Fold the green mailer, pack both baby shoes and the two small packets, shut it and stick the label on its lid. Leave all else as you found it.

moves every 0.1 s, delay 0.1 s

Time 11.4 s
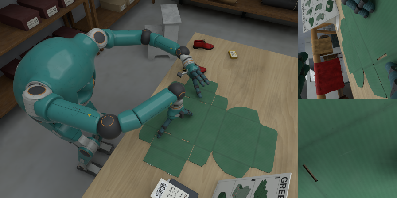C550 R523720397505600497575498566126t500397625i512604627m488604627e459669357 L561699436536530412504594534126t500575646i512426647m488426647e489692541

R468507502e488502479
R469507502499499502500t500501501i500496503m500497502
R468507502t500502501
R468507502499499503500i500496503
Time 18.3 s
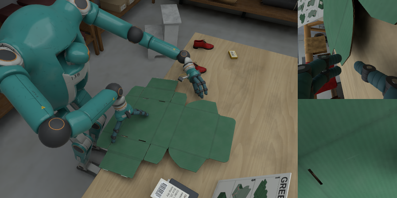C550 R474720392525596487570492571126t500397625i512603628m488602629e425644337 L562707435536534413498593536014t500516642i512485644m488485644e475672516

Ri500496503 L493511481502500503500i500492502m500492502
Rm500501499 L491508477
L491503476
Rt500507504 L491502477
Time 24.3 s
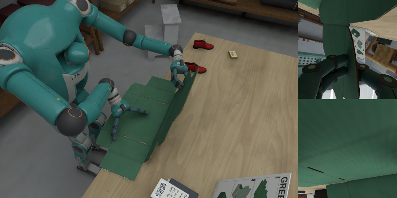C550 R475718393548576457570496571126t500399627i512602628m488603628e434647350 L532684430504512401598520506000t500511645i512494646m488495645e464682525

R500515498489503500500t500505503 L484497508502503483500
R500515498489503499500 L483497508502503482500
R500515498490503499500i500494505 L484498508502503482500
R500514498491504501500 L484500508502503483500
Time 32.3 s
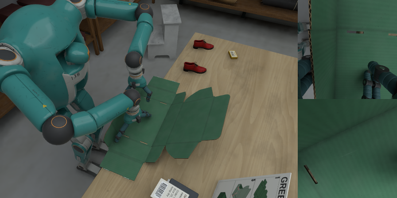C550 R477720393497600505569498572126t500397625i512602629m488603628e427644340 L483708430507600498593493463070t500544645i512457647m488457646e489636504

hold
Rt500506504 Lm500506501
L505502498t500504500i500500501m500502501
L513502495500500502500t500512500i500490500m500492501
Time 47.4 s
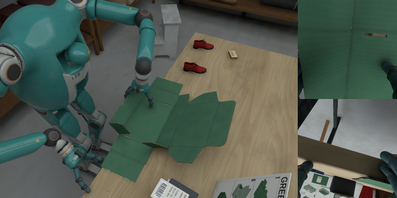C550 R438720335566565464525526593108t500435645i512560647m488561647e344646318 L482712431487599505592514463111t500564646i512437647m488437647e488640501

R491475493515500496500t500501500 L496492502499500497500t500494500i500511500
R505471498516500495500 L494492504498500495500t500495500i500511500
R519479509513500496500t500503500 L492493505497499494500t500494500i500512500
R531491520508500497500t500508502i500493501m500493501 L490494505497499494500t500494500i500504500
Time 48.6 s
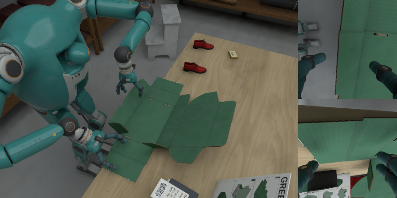C550 R467709355573567489526487596100t500441646i512558646m488558647e365660319 L473704436513599495592486464087t500546646i512456647m488427647e489634508

R510523496 L494496503498500493500t500502500i500501500m500505500
R501521498 L494497503498500494500t500497500i500497500m500508499
R498522499t500501500 L497499501498500497500t500505499m500505497
L500500499t500503499m500507498
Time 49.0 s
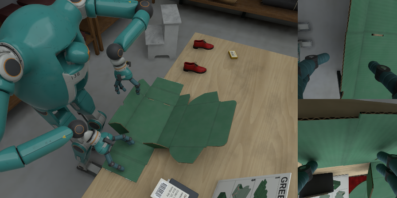C550 R471713355575565487525491596101t500440645i512558646m488558647e367664321 L470702437523597491590475465080t500546646i512459647m488437648e489634508

Rt500502501 Lt500501500m500509499
Lt500498500m500511500
Rt500502502 Lt500497500m500512500
Rt500502502 Lm500510500
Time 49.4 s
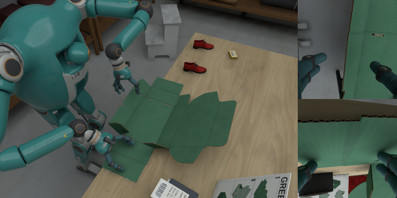C550 R471714355575565485525493596101t500440644i512558646m488558647e367664321 L470702437523597491590475465077t500547645i512457647m488449647e489634508

Rt500503502 L502499498m500505500
Rt500503502i500500501 L502498498t500499500m500503500
L502498498t500491500i500508500m500508500
Rt500503502 Lt500499500i500501500m500501500
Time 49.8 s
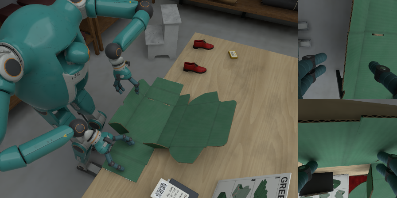C550 R471714355575565485526493596101t500440645i512558646m488558647e367664321 L470701437523597491590475465071t500545645i512457647m488456647e489634508

Rt500503502 L501499498i500499500
Li500496500m500498500
L502500498
R499517498 L502502499500501499500
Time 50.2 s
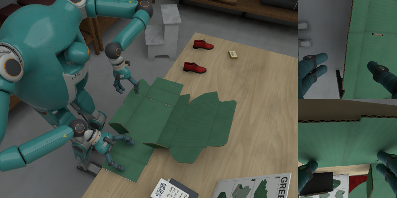C550 R471714355575565485526493596101t500440646i512558647m488558647e367664321 L470701437523597491590475465069t500544645i512458647m488457647e489634508

R498514499t500503502 L502504500500501498500e500498500
R493513502508501501500 L502505500500502498500
R487513505507502501500 L502504500499502498500
R481514509507503501500 L500504502499502498500
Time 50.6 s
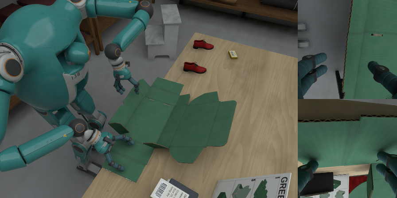C550 R471713355575565485526492596100t500441647i512558647m488558647e366664321 L471703437525596490589473463070t500544645i512457647m488457647e489634508

R477514512507504502500t500503500 L499504502499502498500
R477514512508505502500 L500504502499502498500
R479513510508505502500 L501504501500502498500
R484513507t500503500 L501503501500501499500
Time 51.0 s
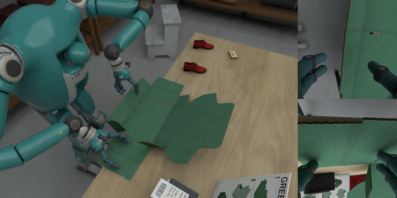C550 R464714358574564483529492595100t500441646i512558647m488558647e362666322 L471704438528595488587469461070t500544645i512457647m488457647e489635509

hold
Rt500503500
Rt500503500 L500500499
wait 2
L499501500
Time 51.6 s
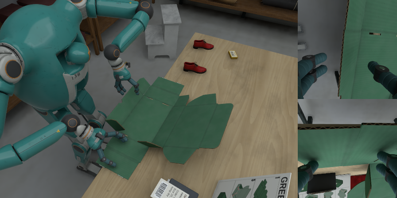C550 R463714359574565482530492595100t500441645i512558647m488558647e361666322 L471705439529595488586469460070t500544645i512457647m488457647e489635510

hold
L499501500
Rt500502500
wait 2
R493513503 L508502495497500495500
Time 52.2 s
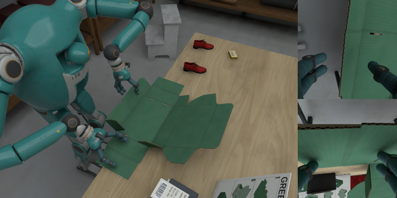C550 R463714359574565483530492595100t500441645i512558647m488558647e361666322 L470705439529595488586469460070t500544645i512457647m488457647e489635510

L516502490495500490500
R492513503 L520497490497500495500
Rt500503501 L520490491501501502500
L521488491504502508500
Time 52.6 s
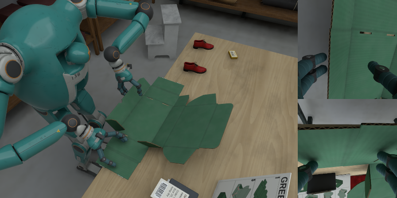C550 R463714359574565483530492595100t500441645i512558647m488558647e361667322 L477704436535592484584461462070t500544645i512457647m488457647e489634510

R492514502 L521490490506503511500e502482498
R493514502 L521494488507503513500
R493514502t500502501 L520497487507502513500
Ri500500499 L513503490505501509500m500502500
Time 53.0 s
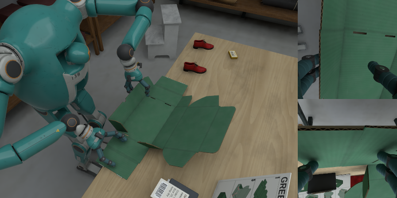C550 R462714359574565482530492595100t500441645i512558647m488558647e361667323 L486701432518598491587480456071t500544645i512457647m488455647e490629508

L505509495502501505500m500503500
Rt500502502 L501512499502500503500
L501512499502500503500m500504500
L501512498502500503500
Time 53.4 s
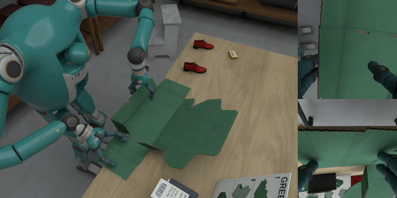C550 R462714359574565482530492595100t500441646i512558646m488558647e361667323 L488704431510599495588489454071t500544645i512457647m488455647e489632506

L501512499502500503500
L500508499501500502500m500503500
Rt500502500
hold
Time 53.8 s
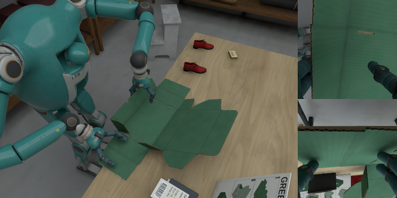C550 R462714359574565482530492595100t500441646i512558646m488558647e361667323 L488708431506600497589493454070t500544645i512457647m488457647e489634505

L501500499
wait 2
L514500492501502501500t500508500i500492500m500493500
Rt500501500 L526501485502504502500t500517500i500484500m500482500
L527502485502505503500t500521501i500477500m500471499
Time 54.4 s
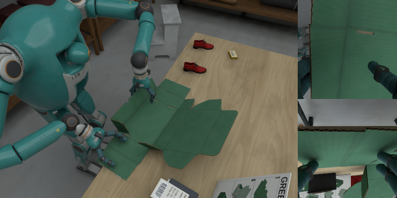C550 R462714359574565482530492595100t500441646i512558646m488558647e361667323 L492708429505600497588494452078t500548645i512453647m488453647e489634502

L519503489502505504500t500521501i500480500m500468496
L508505496504503506500i500486500m500476495
Rt500502501 L498508502507501509500t500507500i500489499m500486496
L493509504508500511500t500506499i500493499m500503502
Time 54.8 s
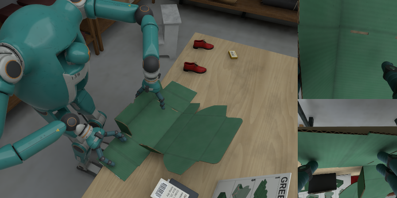C550 R462714359574565482531492595100t500441645i512558646m488558647e361667323 L498709426497600502585504447126t500571647i512427646m488417643e488636496

L493509504507500511500t500503499m500510504
L496508502505500507500m500511504
L499508500i500502501m500508503
L500508499i500504501m500506502
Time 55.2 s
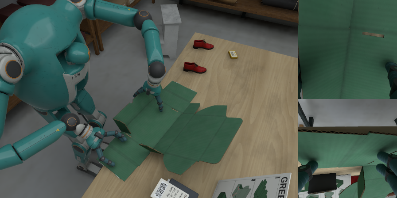C550 R462714359574565482531492595100t500441645i512558646m488558647e361667323 L495712428484598510583519448126t500575645i512421645m488423645e487638492

L500510500i500505502m500506502
L501510499i500505501m500506502
Rt500503501 Li500504501m500506502
L501509499
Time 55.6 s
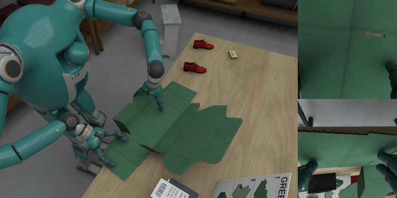C550 R462714359574565482530492595101t500440645i512558646m488558647e361667323 L494713428486599509584517448126t500575645i512425646m488425645e487638493

Lm500506503
R496512500t500499501i500504500m500504500 Lm500506503
R496501495508502503500t500493501i500512500m500512500 Li500503502
R497488490508502505500t500492501 Lm500508504
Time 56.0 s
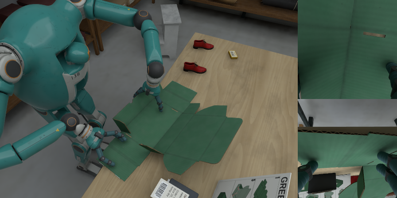C550 R461713359573566482530492595103t500440646i512560646m488560647e361665322 L494713428486599509584516448126t500576645i512426646m488424645e488638493

R504481489507501510500t500490500 Lt500497501
R512479492507499514500t500493499e528466486 Lt500495502
R515483494506498518500 Lt500494503
R515485496506498518500 Lt500493503m500508503
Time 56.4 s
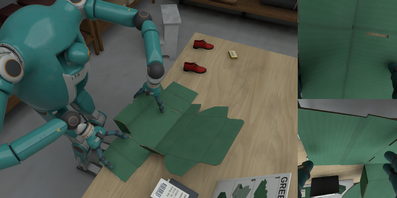C550 R463706356561578488532490594123t500430646i512570646m488570646e372653317 L495713428486599509584517448126t500579644i512426647m488425646e488638493

R517486500506499518500 Lt500492504
R520487505506498518500 Lt500491504
R525490516505498517500
R529495527504498514500 Lt500490504i500502500
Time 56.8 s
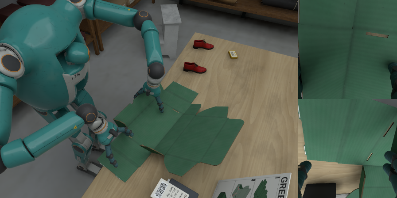C550 R471700357538592495532492594124t500429646i512570646m488570646e390649319 L495713427486599509584517448126t500579644i512427647m488426647e487638493

R532497534503499512500 Lt500490504
R532499535502499510500 Lt500489504i500501500
R532499536502499509500 Lt500489504
R532500536502499509500 Lt500488504
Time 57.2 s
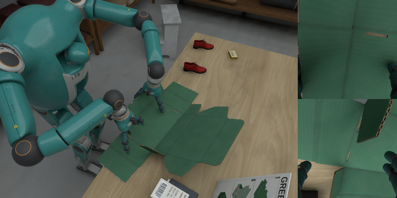C550 R483698373522598499531494595124t500429646i512570646m488570646e414652331 L495713427486599509584517448126t500578645i512428647m488426647e487638493

R531502534502499509500 Lt500488504i500499500
R528508531502499508500 Lt500488504
R519520521502500505500 Lt500488504
R508531510501500502500
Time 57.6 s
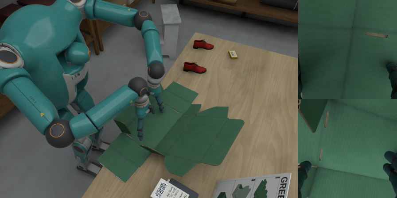C550 R495700388509600502531495595124t500429646i512570646m488570646e429652346 L495713427486599509584516448126t500576645i512426647m488426647e487638493

R502535502
R501533500500500500500
R501526499
R500519500 Lt500489504
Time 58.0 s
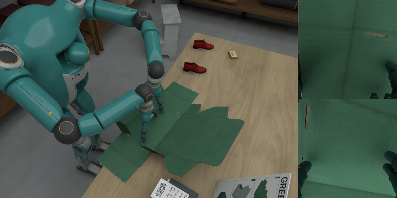C550 R496714389507600502531495595125t500428645i512570646m488570646e428658349 L495713427486599509584516448126t500575645i512426647m488426647e487638493

R500513499 Lt500489504
R499512497t500504501 Lm500506502
Rt500505502
Rt500505502
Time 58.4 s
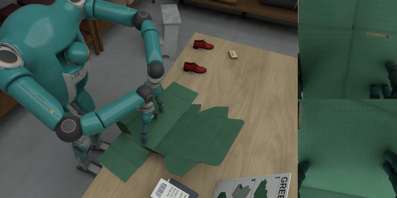C550 R496715390507600500531498595126t500426644i512571646m488570646e429658350 L495713427486599508584516448126t500575645i512426647m488427647e487638493

Rt500506502i500499501 L500507502502500502500t500490502i500504500m500502501
L502500501501500500500t500486501i500512500m500499500
Rt500507502i500498501 L503491501499500497500t500487500
Rt500507503 L499485504495500492500t500490499i500510499
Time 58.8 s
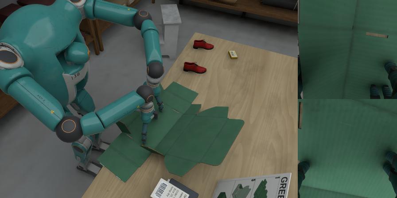C550 R496715390507600499531498595126t500426644i512572646m488570646e429658350 L495712428488599508584514448118t500566647i512434647m488426647e488637495

Ri500497501 L492483508491501488500t500494499i500511500
Rt500508504i500497502 L487486511490501487500t500495500i500511500
Ri500496502 L486488511490501486500t500495500i500512500
Rt500509503 L486490510490501486500t500496500i500511500
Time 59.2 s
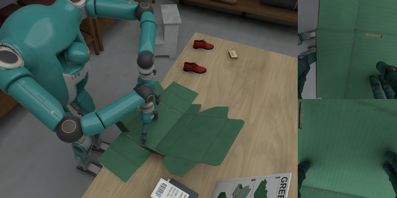C550 R496715390507600499531499595126t500427645i512572646m488570646e429658350 L491705431508600496584491446104t500557646i512447647m488427647e489631508

Rt500509503 L486491510491501487500t500496500i500505500
Ri500496501 L491495506494501493500t500496500i500505500
Rt500509503i500495501 Lt500495500e500496504
Rt500510503 L502501499500500500500t500495500
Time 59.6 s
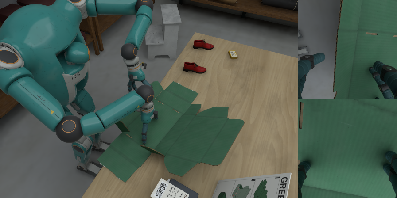C550 R496715389507600499531499595126t500427645i512571646m488570646e429658350 L487702434523596484580472447094t500552646i512455647m488427647e489629514

L502501499t500495500i500501500
Ri500495502 Lt500495500
Rt500510503 Lt500496500
Rt500511503i500494502 Lt500503500i500505499m500504501
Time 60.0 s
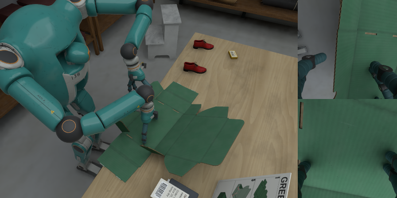C550 R496715389507600499532499595126t500428645i512571646m488570646e429658350 L487702434523596485580472447088t500546646i512457647m488427647e489629513

L501502499t500490500i500514499m500515504
Lt500501500i500499500m500506500
Ri500493502 Lt500503499m500508498
Lm500504497
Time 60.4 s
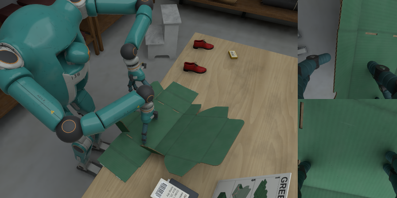C550 R496715389507600499532499595126t500428645i512571646m488570646e429658350 L487702434523596485580472447077t500543646i512463646m488436649e489629513

Rt500512503 Lt500503500m500507498
Ri500493502 Lt500498500m500510499
Lt500496500m500512500
Ri500492502 Lt500497500m500513500
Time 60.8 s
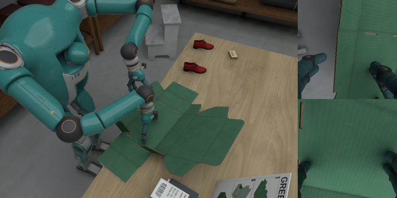C550 R496715389507600499532499595126t500428645i512571646m488570646e429658350 L487702434523596485580472447079t500547645i512457647m488446646e489629513

Rt500513503 Lm500506500
Lm500505500
Lt500501500i500502500
R498512500504499499500t500513504 L498501500500499500500t500487499i500511499m500512499
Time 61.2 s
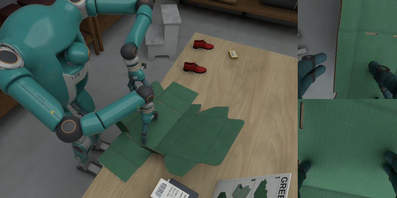C550 R496715389507600499532499595125t500428645i512571646m488570646e429658350 L487702434523596485580472447072t500545645i512457647m488456646e489629513

R496513501504498499500 L491502501500497500500t500499500i500499500m500501500
R492513503504496499500i500492502 L485504503500496500500i500497500
R487513506504495500500t500514504 L483504504500496499500
R483514508504495501500 L483503504500495499500
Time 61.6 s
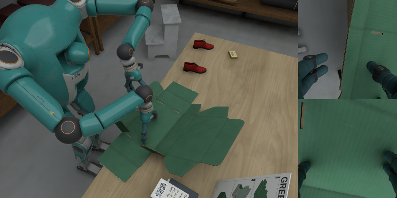C550 R494715390508600500527498596125t500427645i512569646m488570646e428658348 L481703435525596486582471451069t500543645i512458646m488458646e489631512

R482514509504495501500i500494502 L483502503500495500500
R481513509504495500500t500515504 L483502503500496500500
R481513509504495500500t500516505 L483503504499496499500
R481514509504495501500i500495502 L483503504499495499500
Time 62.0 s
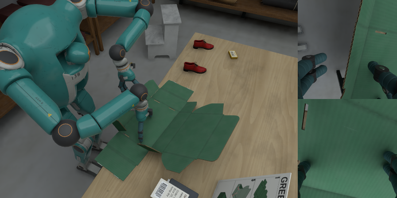C550 R489715393508600500519498598124t500428645i512568647m488570646e426659346 L474704436527595487585470457070t500544645i512457646m488457646e489634510

R482514509504495501500i500496502 L483503504500495500500
R485514507504496501500 L487502502500497500500
R490514504t500516504i500497502 L494501500
hold
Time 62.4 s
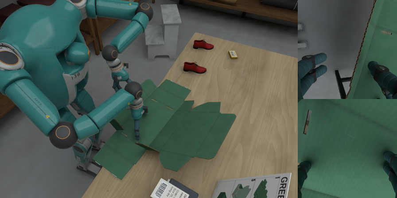C550 R485715395508600501514498599124t500428646i512569647m488570646e424660345 L468705437528595487587469462070t500544645i512457646m488457646e489636508

R494514502 L501500500
Ri500497501
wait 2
Ri500498500 L501499500
Le501496499
hold
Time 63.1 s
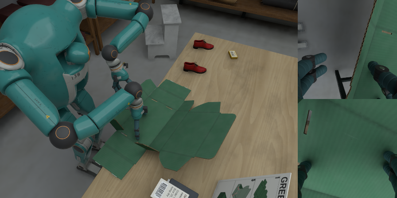C550 R485715395508600500514499599124t500429646i512569647m488570646e424660345 L468705438528595487587469462070t500544645i512457646m488457646e489635508

hold
Ri500498500
L502501500
Ri500499500 L513504502502504502500
Ri500499501 L524508504503509505500
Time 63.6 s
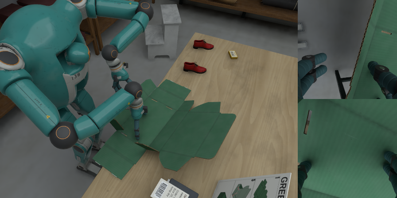C550 R485715395508600500513499599124t500429646i512569646m488570646e425660345 L469705438528595487587470461070t500544645i512457646m488457646e489635509

L529511506503511506500
L527513505503511505500
L519517502502507503500
Rt500515503 L509521500501503501500
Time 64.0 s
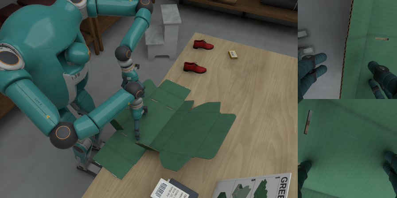C550 R485715395508600500513499599124t500429646i512569647m488570646e424660345 L480710441518598488582478447070t500544645i512457646m488457646e488634516

Ri500499501 L500520502
Rt500514503 L495514504
Rt500514504i500499501 L496507503e499501501
hold
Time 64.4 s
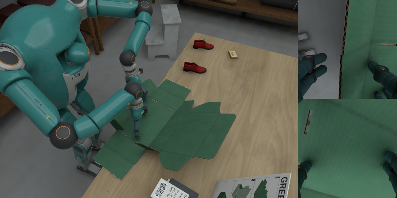C550 R485715395508600500513499599124t500429645i512570647m488570646e424660345 L480717442518598489581479445070t500544645i512457646m488457646e488638517

hold
Rt500514504 L500501500500500501500
hold
hold
